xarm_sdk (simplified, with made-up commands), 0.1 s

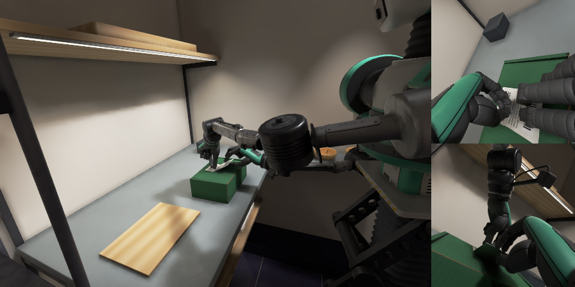R 510 -142 121, 87 -11 -47, 46 -11 88, 6, tips 15 34 124, 23 55 125, 6 56 124, -10 43 56, -22 41 51. L 575 -148 97, 1 0 -100, -53 85 -1, 0, tips 15 -39 124, 23 -53 125, 6 -54 124, -10 -40 64, -21 -39 57. Base. Camera 315 599 441, 30 -91 -30, -95 -29 -8
right.set_servo_cartesian([510.3, -142.0, 120.5, 118.2, -2.6, 81.2])
right.set_gripper_position(57)
right.move_thumb(14.7, 33.7, 124.5)
right.move_index(23.4, 54.7, 125.0)
right.move_middle(6.4, 55.5, 124.0)
right.move_ring(-10.1, 42.5, 55.9)
right.move_little(-21.9, 41.3, 51.2)
left.set_servo_cartesian([575.5, -147.6, 97.0, -179.5, 0.3, -148.2])
left.set_gripper_position(0)
left.move_thumb(14.6, -39.5, 123.8)
left.move_index(23.0, -53.4, 124.6)
left.move_middle(6.4, -53.7, 124.5)
left.move_ring(-9.9, -40.1, 64.0)
left.move_little(-21.4, -39.4, 57.5)
base.move(0.0, 0.0, 0.0)

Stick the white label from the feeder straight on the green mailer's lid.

right.set_servo_cartesian([510.7, -142.0, 121.1, 118.2, -2.5, 81.2])
right.set_gripper_position(163)
right.move_thumb(14.7, 27.7, 123.5)
right.move_index(23.5, 61.8, 125.1)
right.move_middle(6.4, 61.7, 125.2)
right.move_ring(-10.1, 40.5, 61.9)
right.move_little(-20.9, 39.3, 56.2)
left.set_servo_cartesian([575.6, -148.1, 91.7, -179.6, 0.2, -148.2])
left.move_thumb(15.3, -42.3, 122.2)
left.move_index(23.6, -54.0, 124.1)
left.move_middle(6.4, -54.0, 123.9)
left.move_ring(-9.9, -40.0, 61.0)
left.move_little(-21.4, -39.4, 55.5)
base.move(0.1, -0.1, 0.0)
